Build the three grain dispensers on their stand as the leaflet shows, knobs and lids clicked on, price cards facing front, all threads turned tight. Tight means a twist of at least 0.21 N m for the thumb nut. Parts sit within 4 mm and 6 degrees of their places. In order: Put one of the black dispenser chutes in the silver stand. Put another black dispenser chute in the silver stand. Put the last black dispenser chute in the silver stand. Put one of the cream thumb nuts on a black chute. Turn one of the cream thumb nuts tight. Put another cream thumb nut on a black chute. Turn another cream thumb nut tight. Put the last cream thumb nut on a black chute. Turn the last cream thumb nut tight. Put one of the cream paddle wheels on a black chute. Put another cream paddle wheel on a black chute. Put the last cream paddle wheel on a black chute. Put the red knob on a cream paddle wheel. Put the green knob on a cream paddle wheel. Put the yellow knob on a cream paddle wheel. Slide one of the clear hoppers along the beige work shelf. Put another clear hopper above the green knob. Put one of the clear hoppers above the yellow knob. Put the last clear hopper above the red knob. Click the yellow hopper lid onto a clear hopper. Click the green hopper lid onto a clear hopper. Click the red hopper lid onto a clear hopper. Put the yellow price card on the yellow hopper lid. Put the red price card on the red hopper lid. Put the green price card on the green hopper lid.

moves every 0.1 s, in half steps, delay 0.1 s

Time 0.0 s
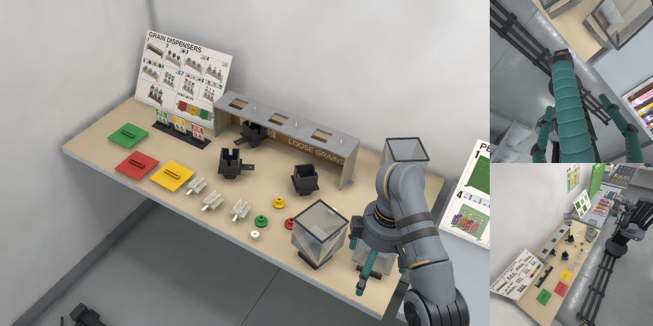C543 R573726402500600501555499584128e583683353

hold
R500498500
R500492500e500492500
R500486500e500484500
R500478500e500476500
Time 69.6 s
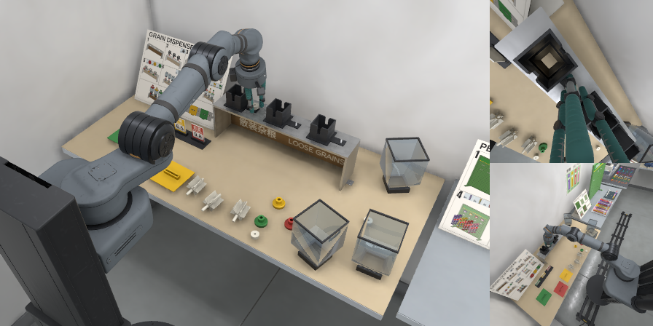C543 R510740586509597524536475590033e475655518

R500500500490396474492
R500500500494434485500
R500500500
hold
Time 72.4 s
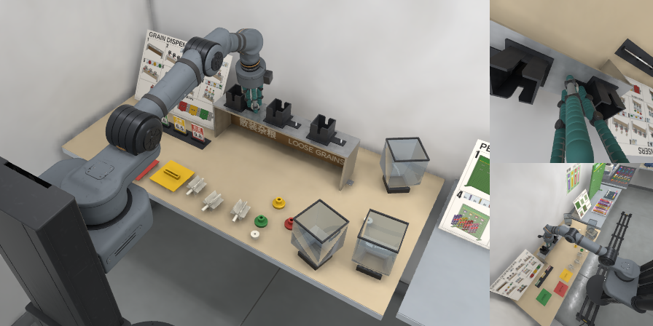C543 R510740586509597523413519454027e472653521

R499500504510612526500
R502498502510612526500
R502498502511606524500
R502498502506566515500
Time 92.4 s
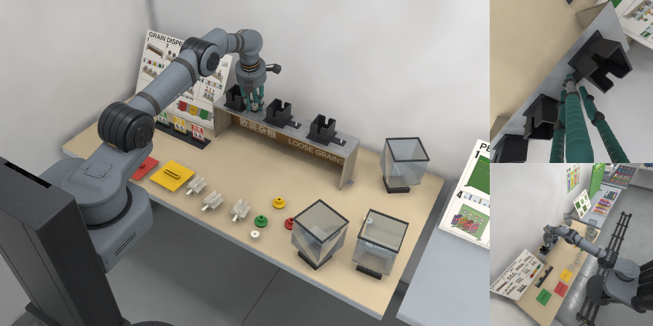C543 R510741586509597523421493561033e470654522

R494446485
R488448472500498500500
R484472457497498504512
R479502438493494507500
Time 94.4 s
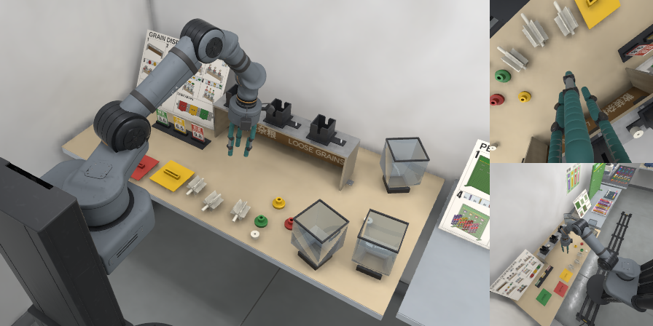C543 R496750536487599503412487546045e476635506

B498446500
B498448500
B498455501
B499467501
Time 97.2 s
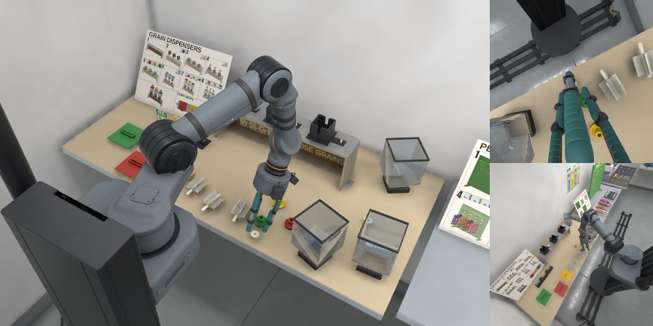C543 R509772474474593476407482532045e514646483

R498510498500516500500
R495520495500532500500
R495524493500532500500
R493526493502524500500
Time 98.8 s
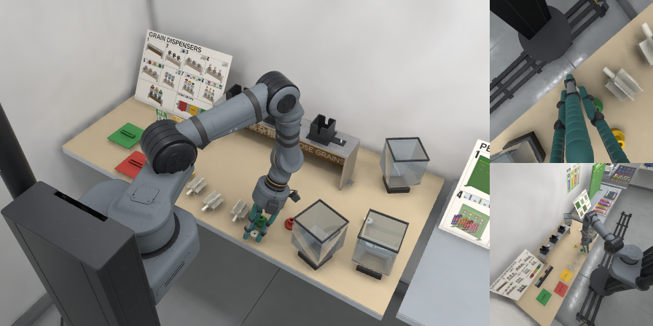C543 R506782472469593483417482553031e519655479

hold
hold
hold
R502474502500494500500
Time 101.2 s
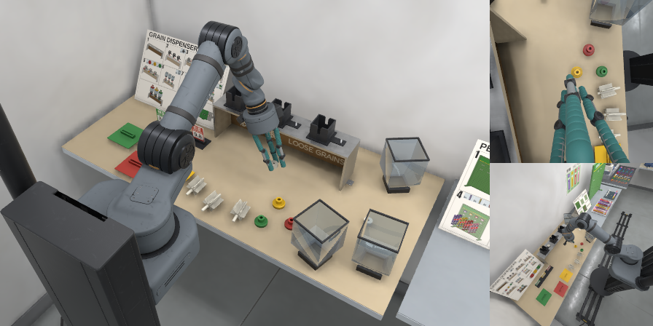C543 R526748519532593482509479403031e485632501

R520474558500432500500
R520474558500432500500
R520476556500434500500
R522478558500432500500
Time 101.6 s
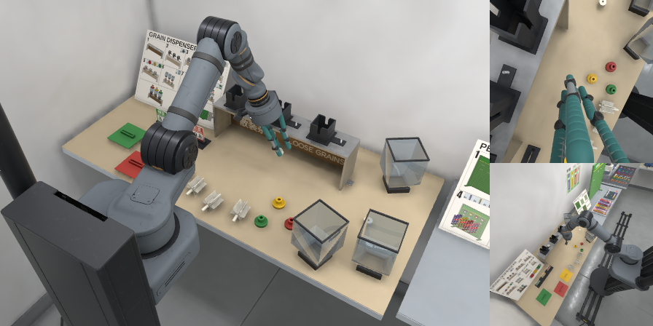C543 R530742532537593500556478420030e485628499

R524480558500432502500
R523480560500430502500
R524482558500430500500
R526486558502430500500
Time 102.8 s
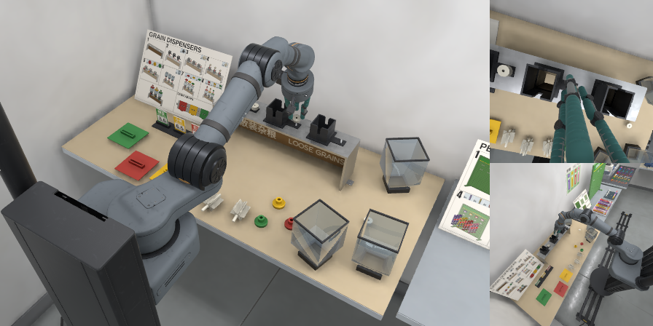C543 R545733565509593536589476540030e509643492

hold
hold
hold
hold
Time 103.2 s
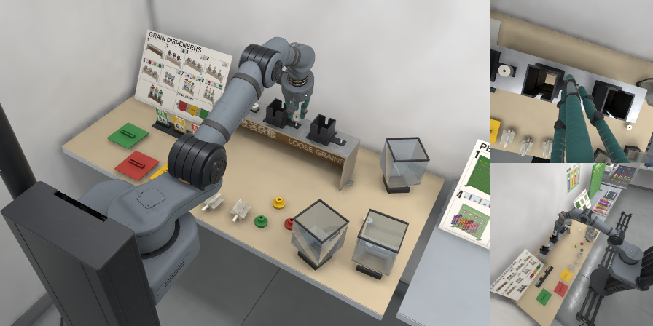C543 R545733565509593536589476540030e509643492

R499484494500504500500
R496472485498510500500
R492484474496522499500
R485504465496538501500
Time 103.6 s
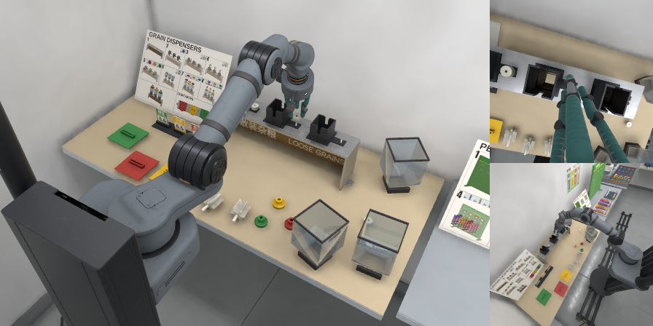C543 R545730563510593536590476537030e508639491

R482516457496552501500
R481520449493564503500
R480522444491568503500
R480524444491570503500
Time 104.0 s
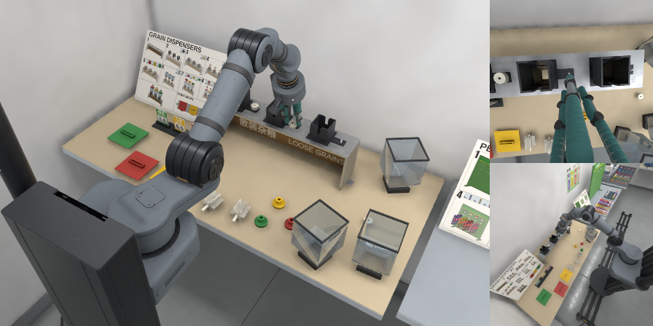C543 R541733554520594528598479502030e502631491

R480524444493570505500
R480522442495570505500
R480522442495568505500
R478522444495568505500
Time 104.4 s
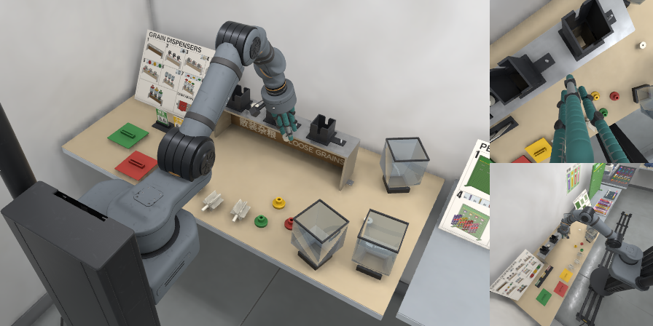C543 R536738542526596512587482454030e495629494

R476522446497570506500
R476524444499570506500
R478522444499568506500
R476522446501568506500
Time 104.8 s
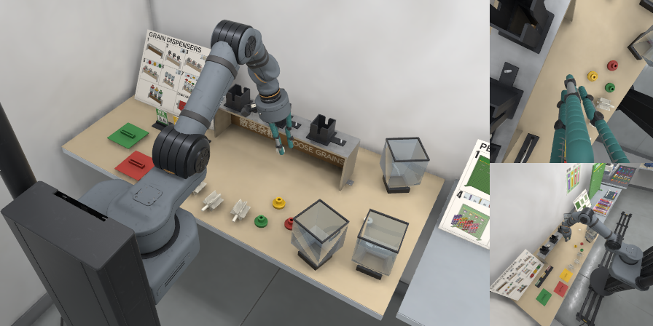C543 R531744529523597496547485413030e493629496

R476522446501568506500
R475522448503568507500
R475522448503568505500
R475522448503566505500
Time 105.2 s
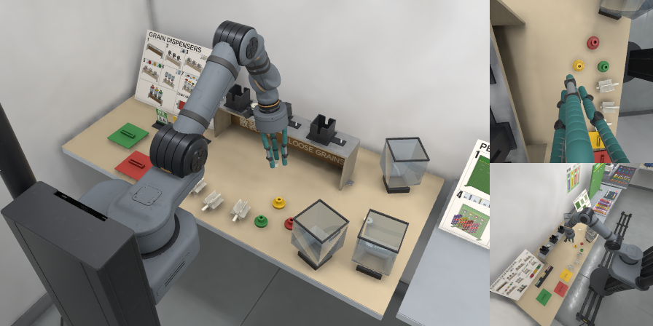C543 R526748518515598489504488401030e495629495

R475522448505566505500
R475522448506568503500
R475522448508568503500
R475522450510566503500
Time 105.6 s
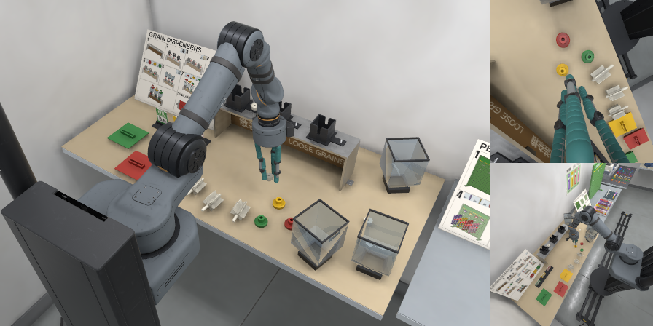C543 R521753507506599488455492411030e498629492

R477520450512566502500
R477520450514566502500
R477522450512566500500
R479522450509566497500
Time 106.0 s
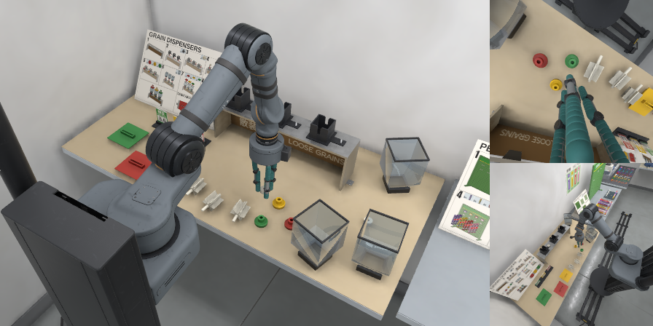C543 R515758496500600496417498444030e503627487

R477520450504566499500
R477520452500564500500
R479522452498564500500
R479524450498566500500
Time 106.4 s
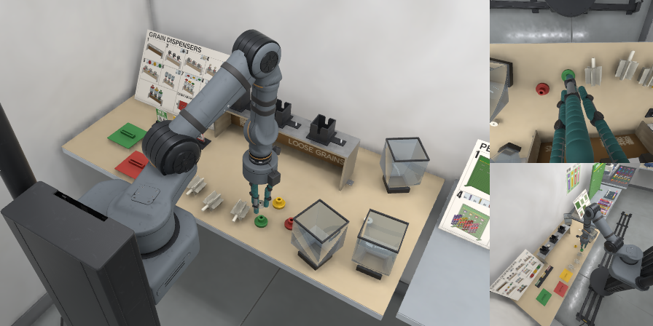C543 R510763485500600501400500491030e507630482

R479528452500566500500
R482530457500564500500
R487532468500556498500
R491530480501544494500
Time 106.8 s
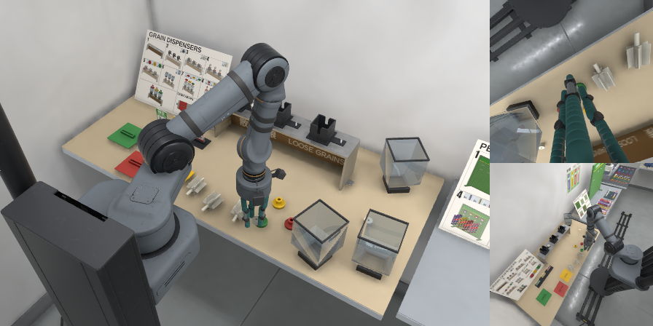C543 R506769474500600501409500540030e511636477

R495520491499526496500e472518484
hold
hold
hold
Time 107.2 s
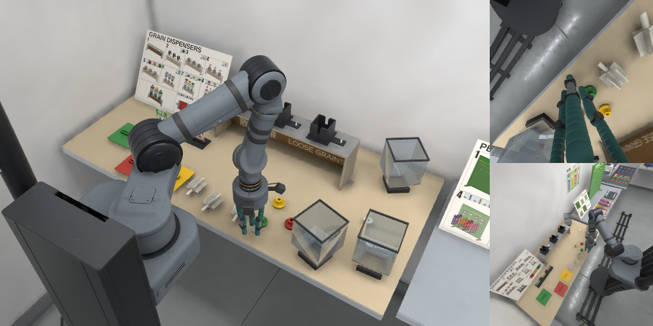C543 R504773471503600501419502559030e509641474

R502502500500500500500
R500500500
R500504500
R500516500
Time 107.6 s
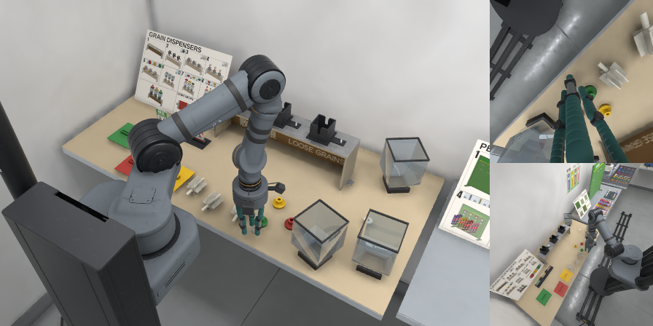C543 R505773472503600500420502559030e509641474

R500524502
R500526502
R498522500
hold
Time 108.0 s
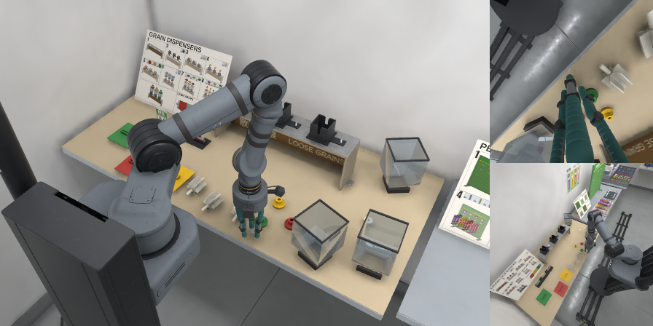C543 R505778472503600500419502559030e510645475

hold
hold
hold
R500506500
R500512500
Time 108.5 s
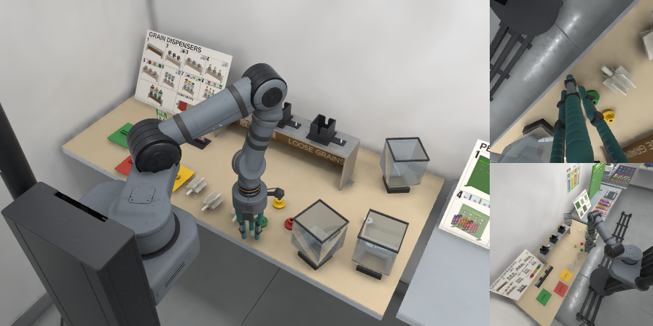C543 R505779472503600500419502559030e510647475

R500510500
hold
hold
R500504500
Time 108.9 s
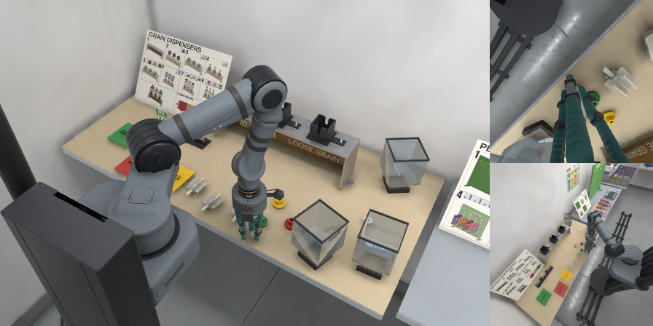C543 R504780472503600501419502559030e511648475

R500502500500500500515
hold
hold
hold
hold
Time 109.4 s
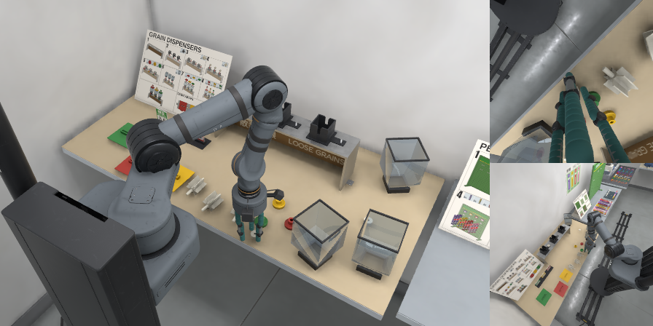C543 R504780472503600501420502559044e511648475

hold
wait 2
R500474500499500504500
R502452502499498506500
R507458505499492506500
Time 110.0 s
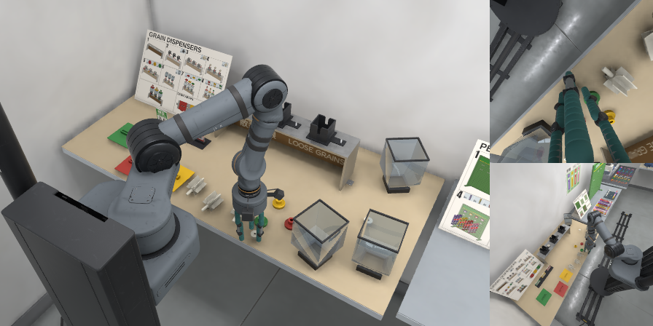C543 R505777472502600500419501559045e510642475

R511478508497484506500
R509492507495480507500
R507498505492480511500
R504500503492480513500
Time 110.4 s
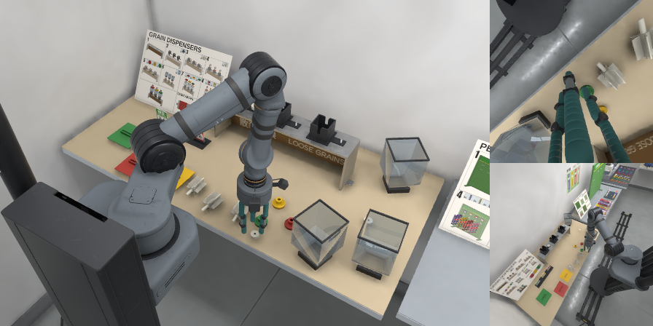C543 R506772473497600497413498549045e511639477

R504500503492480511500
R504500503492480511500
R504500503495482509500
R501502504497486508500
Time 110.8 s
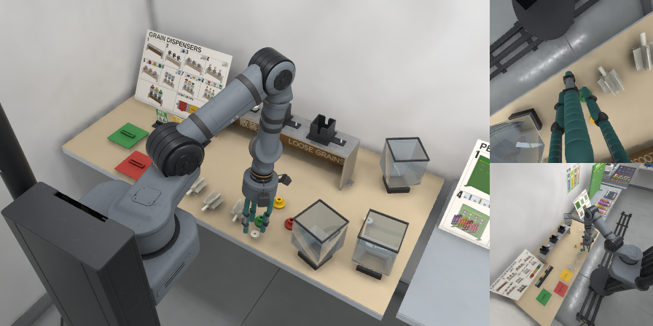C543 R507772473490599490407494537045e516640482

R501500504495486507500
R502498500493486507500
R505500497493484507500
R505500497493484505500
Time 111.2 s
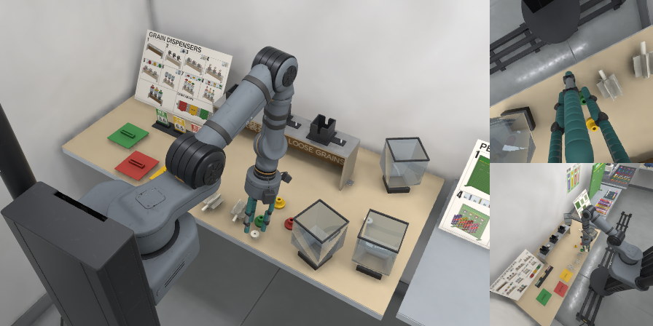C543 R507773474486598486405490528045e517641485

R502500502495486505500
R501500504493482509500
R506500503486472512500
R506500501484472510500
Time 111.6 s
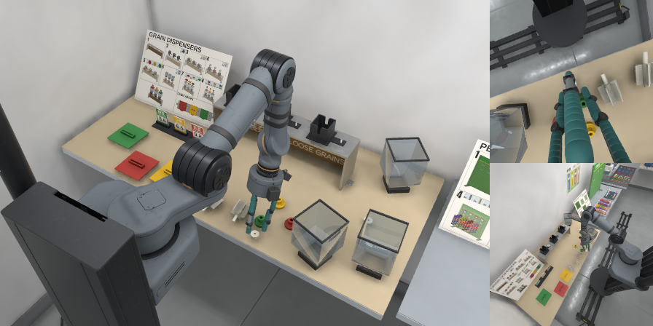C543 R507772474483596478402486517045e516643485

R502502500491484505500
hold
hold
hold
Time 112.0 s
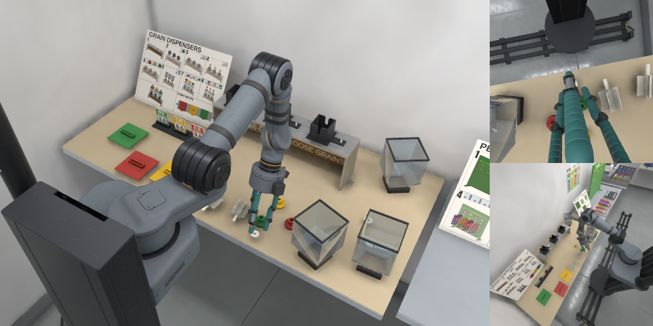C543 R508773474482593469402482505045e515646488

hold
hold
hold
R495518495500496500500
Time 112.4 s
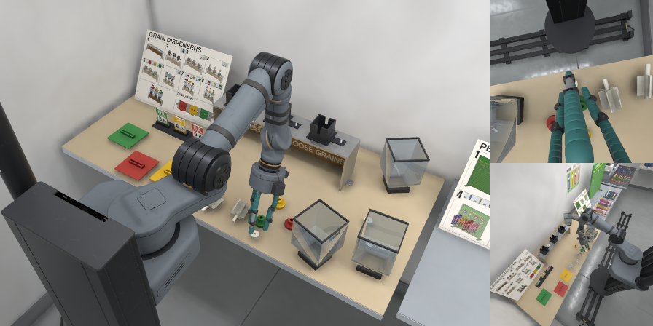C543 R508773474482593469402482505045e515646488

R492536489500494500500
R492540489500496500500
R494534489
R495520491
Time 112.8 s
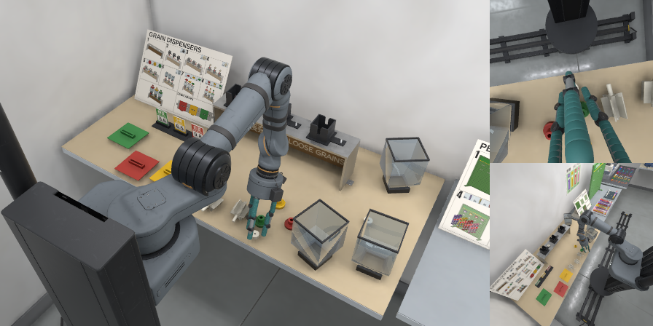C543 R507779472482593469402482502045e515651489

hold
hold
R500500502500500500460
R500500500500500500460
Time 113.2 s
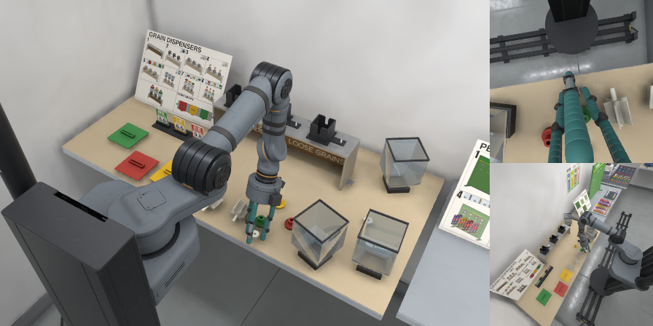C543 R506781471483593469402482502045e515654490

R500500500500500500460
R500500500500500500460
R500500500500500500466
hold
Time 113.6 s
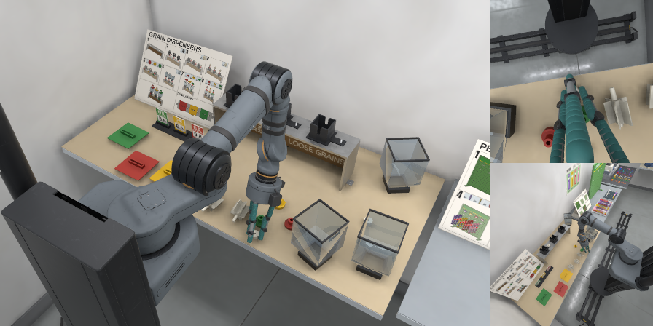C543 R506781471482593469402482502032e515654490

hold
hold
hold
hold
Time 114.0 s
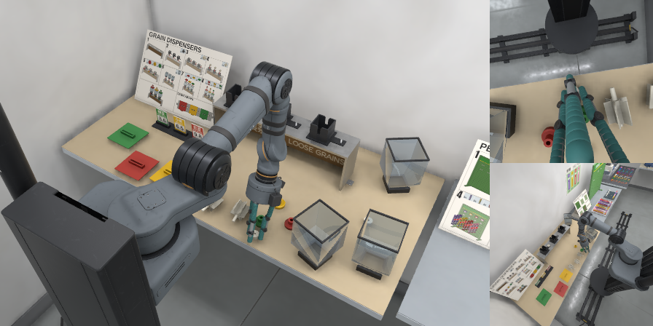C543 R506781471483593469402482502031e515654490

R503472505500492500500
R504446511500482500500
R509442522500464500500
R515452533498446500500
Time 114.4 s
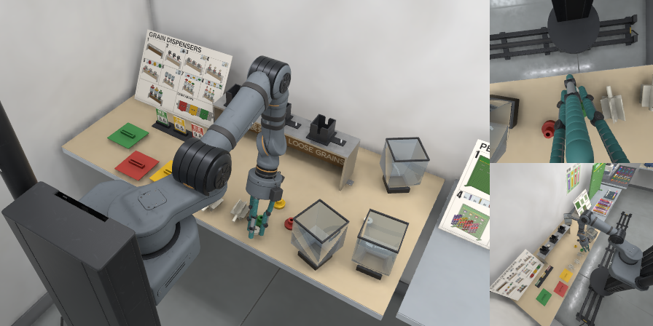C543 R507776472485594468402482495031e513648489

R521458548498436500500
R526462558498432500500
R525466560498430498500
R525470560500430498500
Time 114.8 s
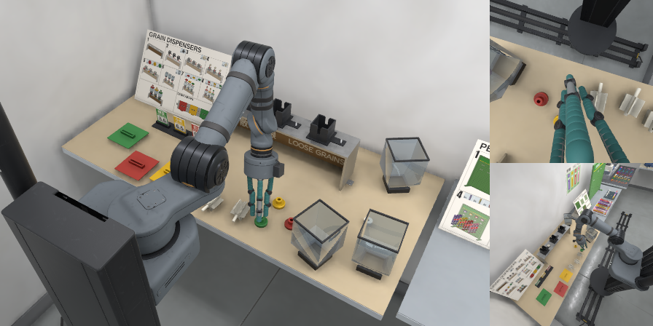C543 R511766482500594465414482453031e503640493

R527470565500432498500
R527470565500432500500
R527472565500430500500
R527470565500430498500
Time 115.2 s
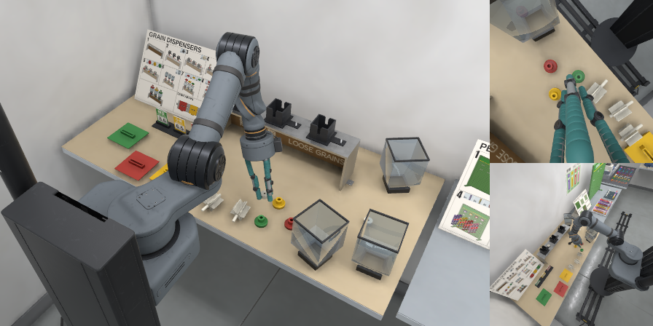C543 R517759496518593469449482416031e495636496

R525470564500432498500
R524470566502432500500
R526470567502432500500
R525470564500432500500
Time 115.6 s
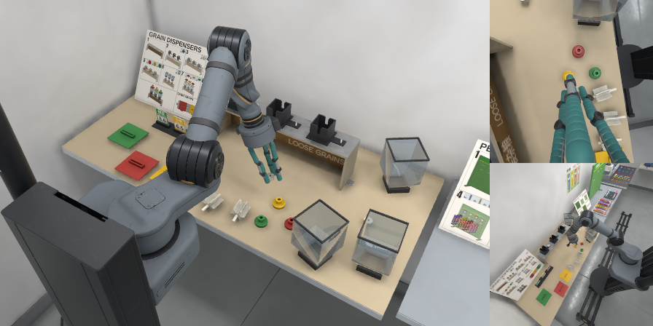C543 R523751512532593486505483402031e490630494

R525470564500432500500
R524472566502432500500
R524470566502432500500
R523470564502432500500
